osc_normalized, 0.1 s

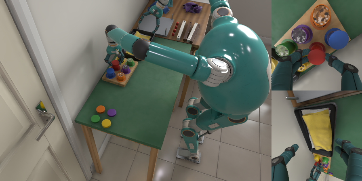R 533 -271 137, 40 32 -86, -92 14 -38, 100, tips 0 -59 146, 12 58 147, -12 57 147. L 629 78 72, 0 -4 -100, 71 70 -3, 37, tips 0 28 144, 12 -25 146, -12 -27 146. Base. Camera 181 1010 1009, 21 -62 -76, -94 -33 1

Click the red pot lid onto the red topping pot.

[0.000, 0.000, 0.000, 0.000, 0.000, 0.000, -0.58, 0.000, 0.000, 0.000, 0.000, 0.000, 0.000, 0.000, 0.000, 0.000, 0.000, 0.004, -0.019, 0.000, 0.000, 0.000, 0.65, 0.000, 0.000, 0.000, 0.000, 0.000, 0.000, 0.000, 0.000, 0.000, 0.000, 0.000, 0.000]
